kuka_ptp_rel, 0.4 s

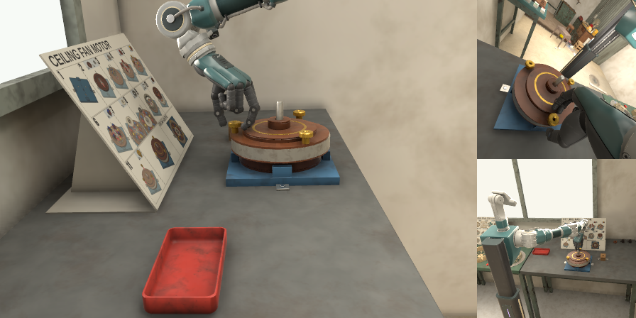R joints 76 43 -96 38 -74 107 18, 518 -405 99, 0 -1 -100, -92 38 0, 36, tips 15 21 124, 24 73 125, 7 72 126, -10 40 66, -21 39 60. Torso joints 759. Base. Camera 458 461 332, 6 -94 -34, -100 -5 -4

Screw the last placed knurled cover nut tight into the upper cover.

PTP_REL {A1 2.79, A2 1.32, A3 -5.30, A4 12.65, A5 -11.54, A6 -0.95, A7 -18.74}
GRIP(34.3)
SET_index({index_x 0.0, index_y -0.9, index_z 0.0})
